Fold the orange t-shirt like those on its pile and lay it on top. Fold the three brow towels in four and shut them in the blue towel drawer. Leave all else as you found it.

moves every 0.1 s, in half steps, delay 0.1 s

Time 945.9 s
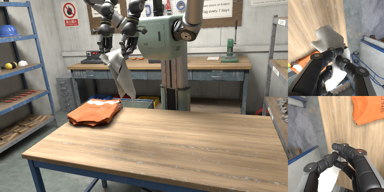C519 R440539564482592466535538586000t500497642i523500643m500514649r477499643e416460651 L476539535470592476444463426000t500508644i523507643m500490649r477504645e566462526

hold
hold
hold
hold
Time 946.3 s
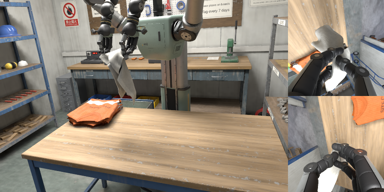C519 R440539564482592466535538586000t500497642i523500643m500514649r477499643e416460651 L476539535470592476444463426000t500508644i523507643m500490649r477504645e566462526

hold
hold
hold
hold
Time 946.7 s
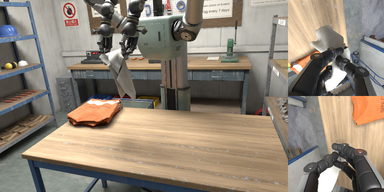C519 R440539564482592466535538586000t500497642i523500643m500514649r477499643e416460651 L476539535470592476444463426000t500508644i523507643m500490649r477504645e566462526

hold
hold
hold
hold
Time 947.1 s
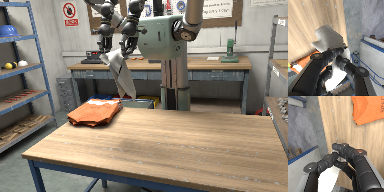C519 R440539564482592466535538586000t500497642i523500643m500514649r477499643e416460651 L476539535470592476444463426000t500508644i523507643m500490649r477504645e566462526

hold
hold
hold
hold
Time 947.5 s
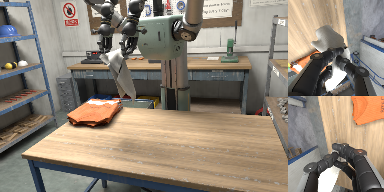C519 R440539564482592466535538586000t500497642i523500643m500514649r477499643e416460651 L476539535470592476444463426000t500508644i523507643m500490649r477504645e566462526

hold
hold
hold
B499500501
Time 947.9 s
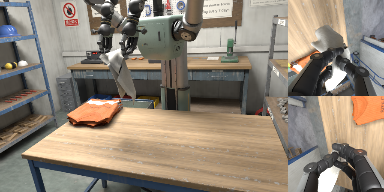C519 R440539564482592466535538586000t500497642i523500643m500514649r477499643e416460651 L476539535470592476444463426000t500508644i523507643m500490649r477504645e566462526

B490499507
B475497518
B460495529
B450493535
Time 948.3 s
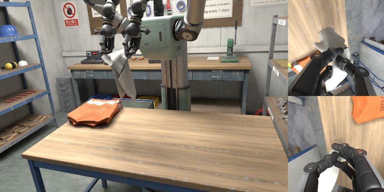C519 R445540565484593466532537587000t500497642i523500643m500514649r477499643e419460653 L482540537471593476446463424000t500508644i523507643m500490649r477504645e571461531

B445492539
B448492537
B456494532
B468496523
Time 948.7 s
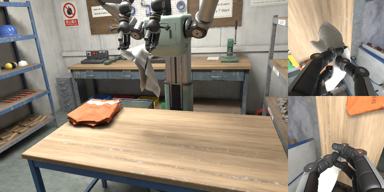C519 R469538579487592463521539590000t500497642i523500643m500514649r477499643e429459659 L508538555473592471455462419000t500508644i523507643m500490649r477504645e595461556

B485498512
hold
hold
hold
